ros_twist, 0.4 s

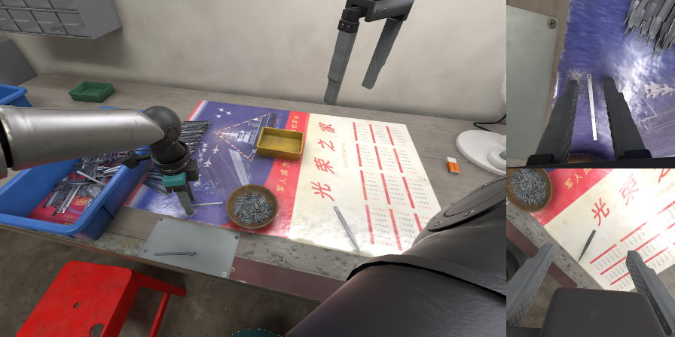R 273 -356 1054, 0 0 -100, 0 -100 0, 80. L 412 -72 772, 0 0 -100, 90 -44 0, 27. Camera 77 -43 1222, 57 -36 -74, -54 -84 0

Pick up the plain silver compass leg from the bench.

right_twist: {linear: {x: 0.000, y: 0.000, z: 0.000}, angular: {x: 0.00, y: 0.00, z: 0.00}}
right_gripper: {position: 0.080}
left_twist: {linear: {x: -0.001, y: -0.001, z: -0.001}, angular: {x: 0.00, y: 0.00, z: 0.00}}
left_gripper: {position: 0.000}
